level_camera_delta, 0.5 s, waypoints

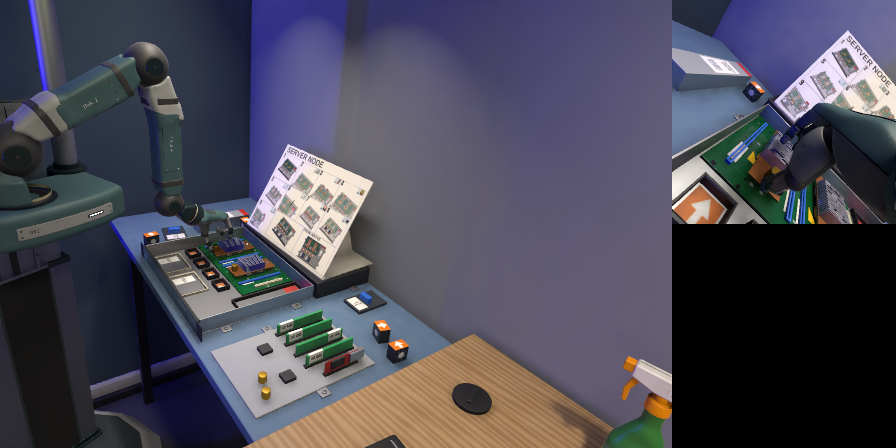R -299 647 1280, 22 95 21, 68 -30 67, 39, tips 12 5 124, 15 74 125, 6 43 74. Base. Camera 1548, 4 40 92, 100 -9 0

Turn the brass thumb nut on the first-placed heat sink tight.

R531484485501507499479t505519500i500499500m500500500 B500500500
